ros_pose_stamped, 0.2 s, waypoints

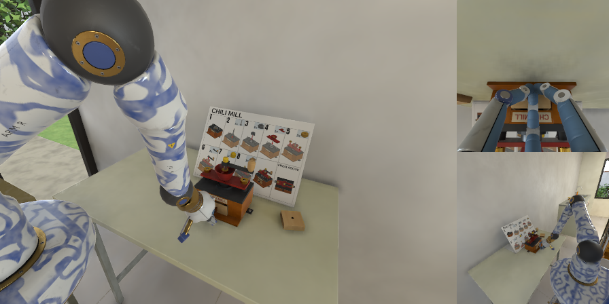R 480 -176 29, 57 5 -82, 33 90 29, 0, tips 0 -6 148, 7 5 148, -7 5 147. Base. Camera 70 -467 530, 77 43 -47, 50 -86 3
pose: {position: {x: 0.4803, y: -0.1758, z: 0.0289}, orientation: {x: 0.206, y: 0.931, z: 0.090, w: 0.288}}
gripper: {position: 0.0000}
thumb: {thumb_x: 0.0000, thumb_y: -0.0060, thumb_z: 0.1475}
index: {index_x: 0.0065, index_y: 0.0046, index_z: 0.1475}
middle: {middle_x: -0.0069, middle_y: 0.0046, middle_z: 0.1470}
base: {forward: 0.0000, left: 0.0000, turn_left: 0.000}

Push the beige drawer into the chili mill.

pose: {position: {x: 0.4840, y: -0.1756, z: 0.0287}, orientation: {x: 0.206, y: 0.931, z: 0.090, w: 0.288}}
gripper: {position: 0.0003}
thumb: {thumb_x: 0.0000, thumb_y: -0.0008, thumb_z: 0.1450}
index: {index_x: 0.0002, index_y: 0.0005, index_z: 0.1439}
middle: {middle_x: -0.0024, middle_y: 0.0015, middle_z: 0.1447}
base: {forward: 0.0000, left: -0.0001, turn_left: 0.000}
